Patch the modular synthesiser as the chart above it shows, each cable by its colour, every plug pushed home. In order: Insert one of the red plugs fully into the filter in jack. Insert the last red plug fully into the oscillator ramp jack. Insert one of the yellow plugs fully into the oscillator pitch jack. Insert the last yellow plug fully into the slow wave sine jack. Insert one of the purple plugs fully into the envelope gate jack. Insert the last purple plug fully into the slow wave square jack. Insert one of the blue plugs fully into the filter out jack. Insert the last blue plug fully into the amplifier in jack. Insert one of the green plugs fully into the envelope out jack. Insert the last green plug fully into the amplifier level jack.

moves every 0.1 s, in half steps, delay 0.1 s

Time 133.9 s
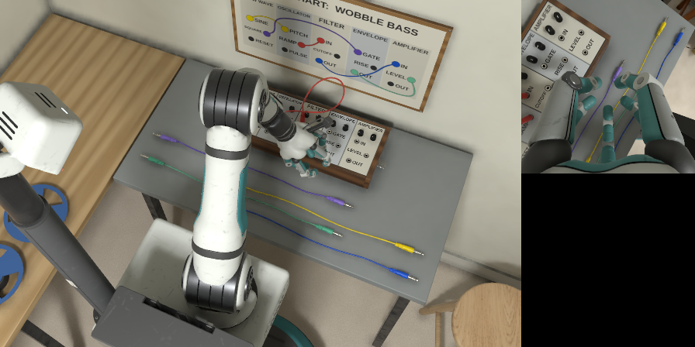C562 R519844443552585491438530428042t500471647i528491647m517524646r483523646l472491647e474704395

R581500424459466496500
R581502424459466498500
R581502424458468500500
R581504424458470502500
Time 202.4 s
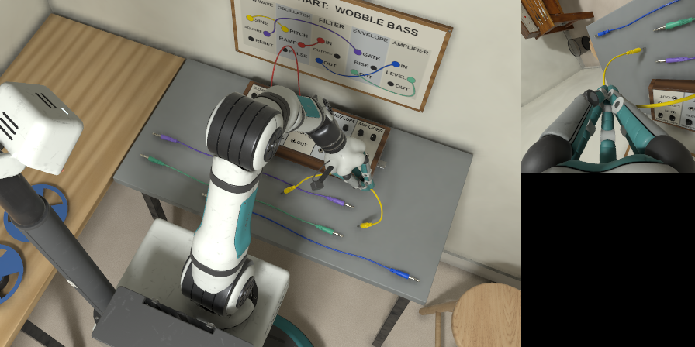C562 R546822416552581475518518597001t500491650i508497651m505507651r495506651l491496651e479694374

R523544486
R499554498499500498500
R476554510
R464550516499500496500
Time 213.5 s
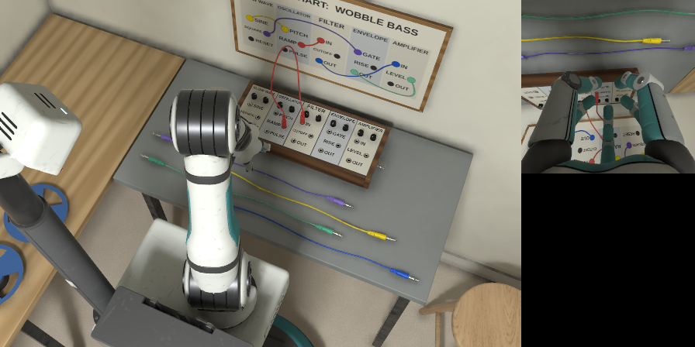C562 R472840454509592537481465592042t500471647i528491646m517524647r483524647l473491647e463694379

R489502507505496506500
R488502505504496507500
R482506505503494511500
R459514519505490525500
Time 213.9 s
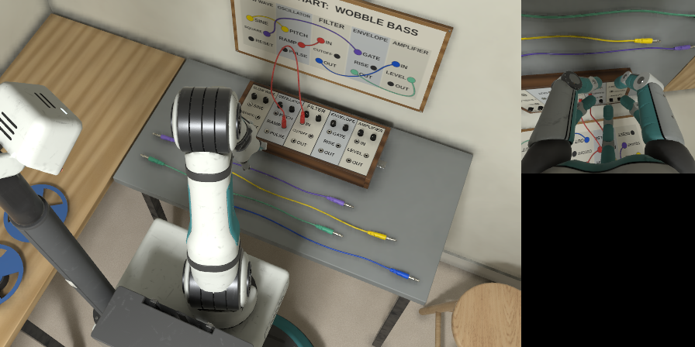C562 R469841456503591540480461590042t500471647i528491646m517524647r483524647l473491647e463694380

R437520536509484538500
R424534546510480549500
R420546551511478553500
R433550543508482550500
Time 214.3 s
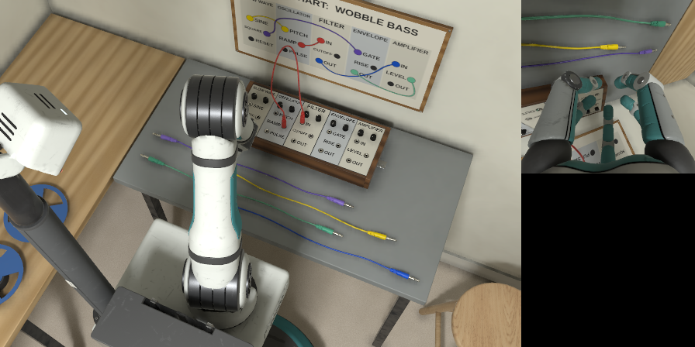C562 R454847465473585545483450585042t500471647i528491646m517524647r483524647l473491647e466699390

R452550529504486543500
R472538519502492530500
R485522508501496517500
R493508502502498509500
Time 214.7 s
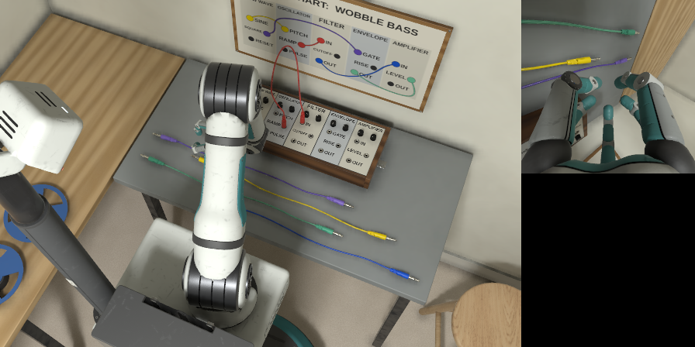C562 R444856471448574543490445583042t500471647i528491646m517524647r483524647l473491647e471714407

R498502499
hold
hold
R495516496
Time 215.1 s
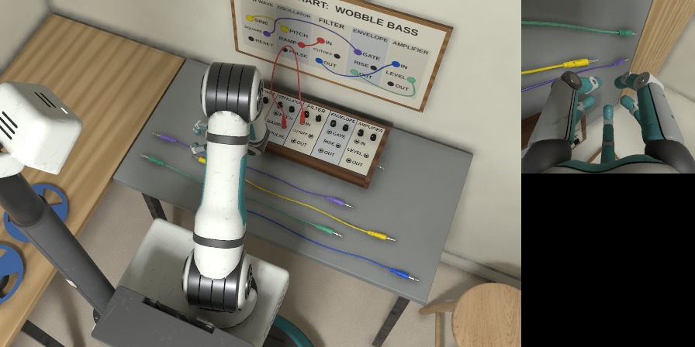C562 R443857471446572543491444583042t500471647i528491646m517524647r483524647l473491647e472716409

R488538492502500501500
R486560492
R487570494
R493564496
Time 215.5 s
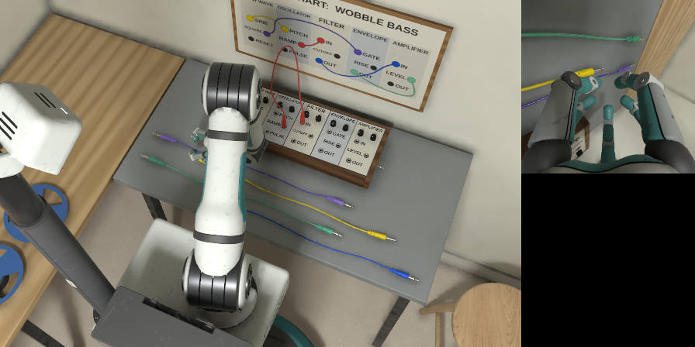C562 R441867470445572543491444582042t500471647i528491646m517524647r483524647l473491647e471722414

R499548496
R501528496
R501514496
R501504498
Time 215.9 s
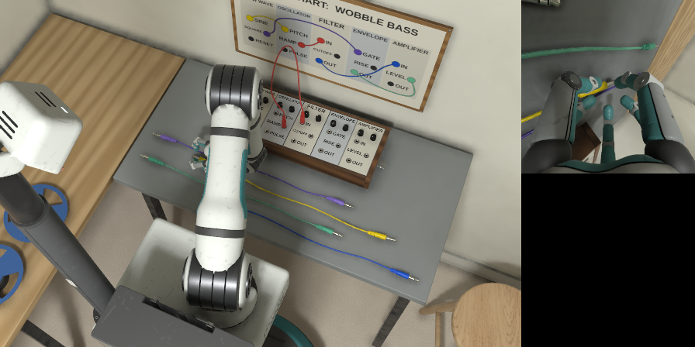C562 R440876470445572543491444582042t500471647i528491646m517524647r483524647l473491647e471731420

hold
hold
R501504498t500502500i499500500m499499500r501498500l502501500
R501510498t500506500i495501500m497496500r503495500l505502500
R501510498t500508500i492503500m495493500r505493500l508502500
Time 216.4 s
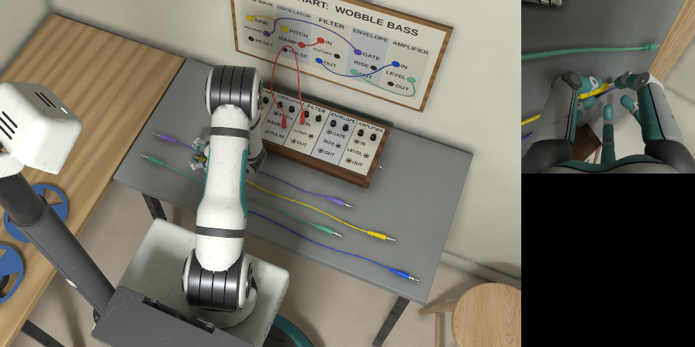C562 R440877470445572543491444582041t500472646i528491646m517523647r483523647l473491647e471732421

R501510498t500509501i490503500m493491500r506491500l509502500
Rt500509501i489504500m493490500r507490500l510502501
R499506498t500507501i489504500m493491500l511501501
R498504499i495502499m496495499r504495499l507498499
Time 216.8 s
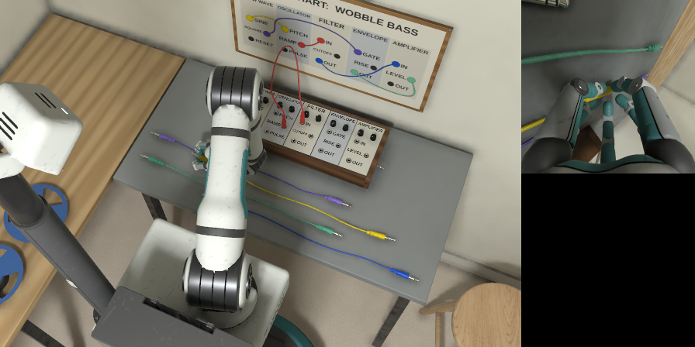C562 R440879470446572543491444582020t500483647i519494647m511515647r489515647l480498647e472734421

Rt500504499i495502499m497496499r503496499l509497498
Rt500509495i490503494m494491494r507491494l517498492
Rt500515491i482506489m489485488r511484488l526500486
Rt500518489i479507485m486481484r514481484l531501482
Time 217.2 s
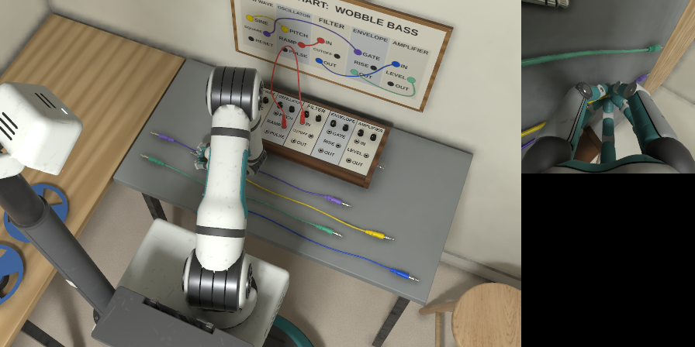C562 R440879470445572543491444582008t500487647i511496646m507509646r494509646l482502648e472734422

R501498498t500517490i482507487m488484486r512484486l528500483
R501490496i483507487r512484486l529500483
R501478496t500517489i483507487m488484486r512483485l529500482
R501464498
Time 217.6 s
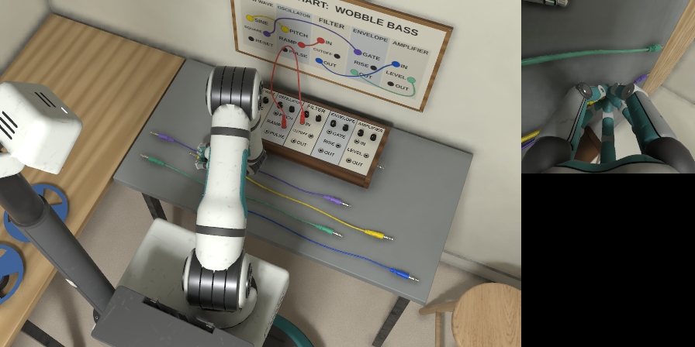C562 R440879470445572543491444582003t500488647i507496644m505506644r495507645l483503647e472734421

R501454498r512484486
R501446498
R501442496
R501452496
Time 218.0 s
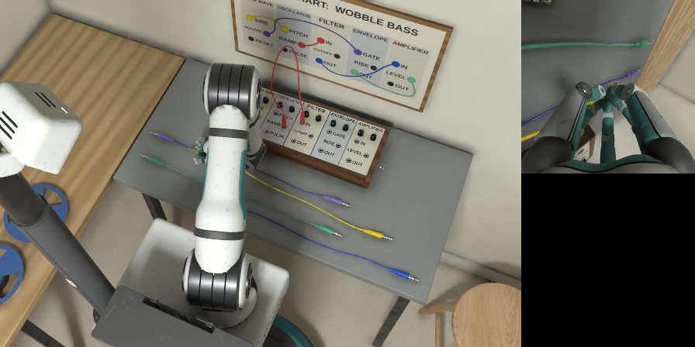C562 R440870470445572543491444582003t500488647i507496644m505506644r495506645l484503647e471726417

R501466496
R501482498
hold
hold
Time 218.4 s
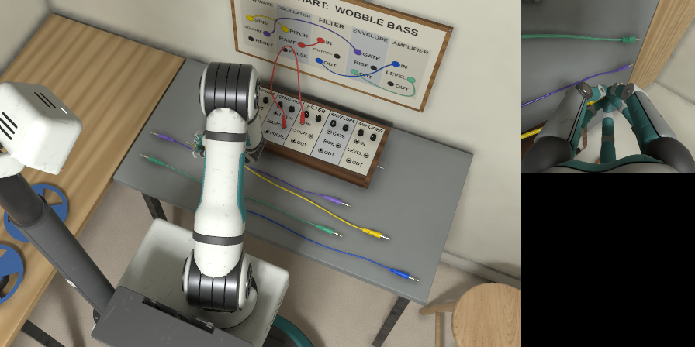C562 R440862470445572543491444582003t500488647i507496644m505506644r495506645l484503647e470720412

hold
hold
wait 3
R504488501503498490500
R508476507506496481500
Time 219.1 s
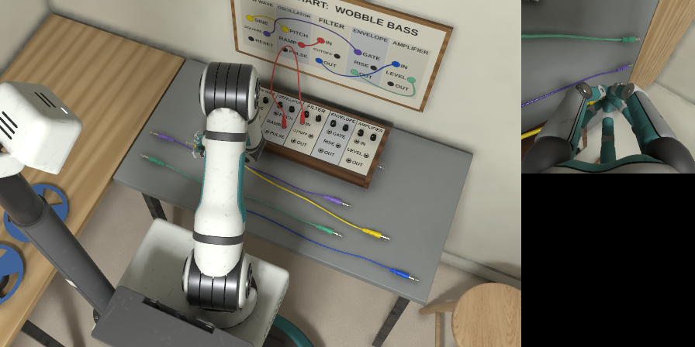C562 R440862470445572543491444582003t500488647i507496644m505506644r495506645l484503647e470720412

R515460513508492467500
R522450517507492454500
R529450523507492448500
R537456530506494445500
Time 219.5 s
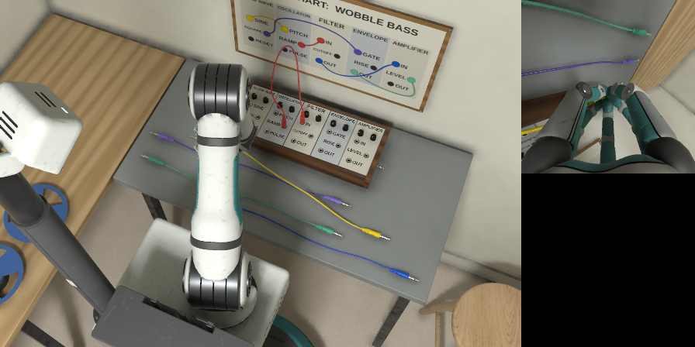C562 R444855473461581544474444579003t500488647i507496644m505506644r495506645l484503647e465711405

R545466536502496444500
R549474538499498446500
R547480537497500453500
R542486533494502458500
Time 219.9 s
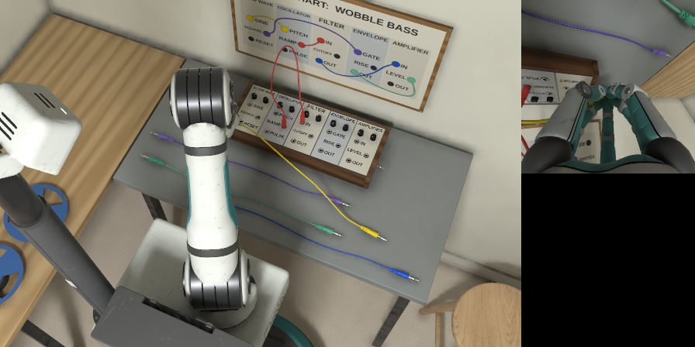C562 R454848481494589545450458576003t500488647i507496644m505506644r495506645l484503647e459705398

R542490533489504459500
R547494537487506459500
R553496539486508456500
R555496541483510458500
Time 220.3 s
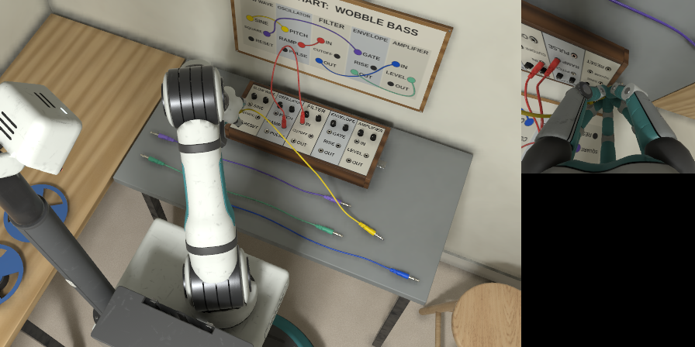C562 R464846488522590539442480579003t500488647i507496644m505506644r495506645l484503647e456709402

R555498541481512459500
R557504540478514460500
R558510536475518463500
R557518532472520467500
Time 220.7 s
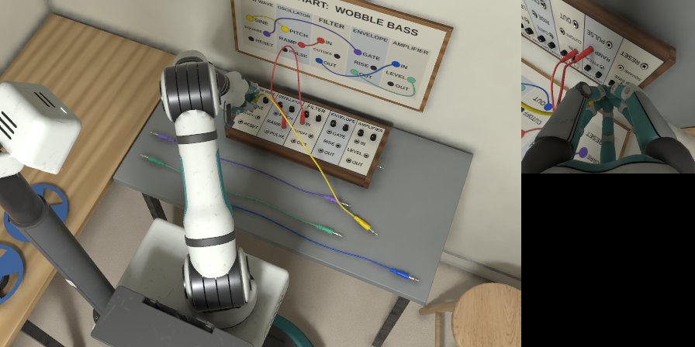C562 R477846497551583523447509585003t500488647i507496644m505506644r495506645l483503647e453719412

R552524522475520472500
R542526513479516479500
R530520505486512485500
R516512501494508492500
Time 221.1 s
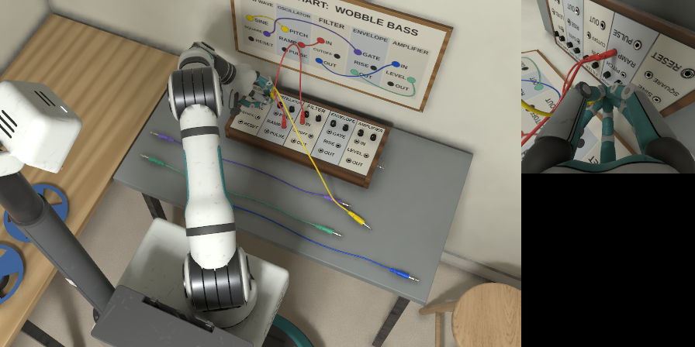C562 R488851502568573499464535586003t500488647i507496644m505506644r495506645l484503647e453738424

R507504498499504498500
R503500497
R502498499
hold
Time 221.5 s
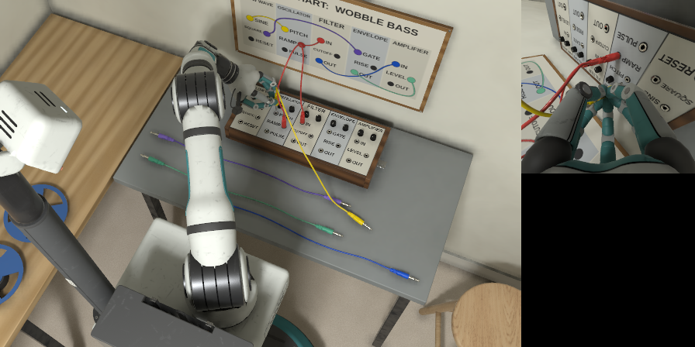C562 R490853502571571494469539587003t500488647i507496644m505506644r495506645l484503647e453743426

hold
hold
R501500496498500499500
R499504496
R499508496
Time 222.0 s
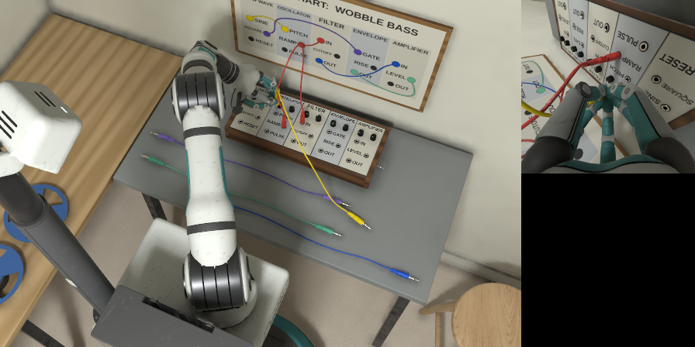C562 R490853502571570494469539586003t500488647i507496644m505506644r495506645l484503647e453744426

R499508496
R499510496499500498500
R501510498
R502510499500500500500
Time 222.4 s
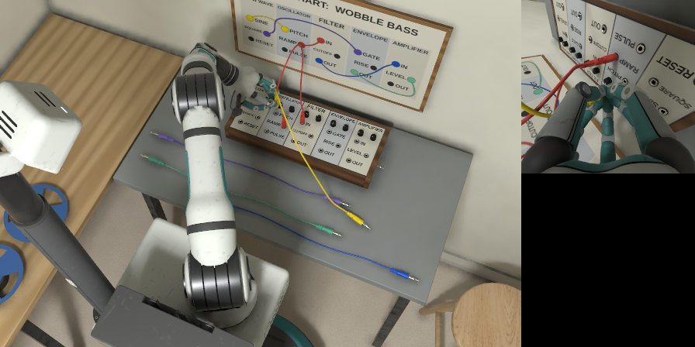C562 R490855502571570493469540586003t500488647i507496644m505506644r495506645l484503647e453746427

R502506499
R501506496
R499506496
R501508498
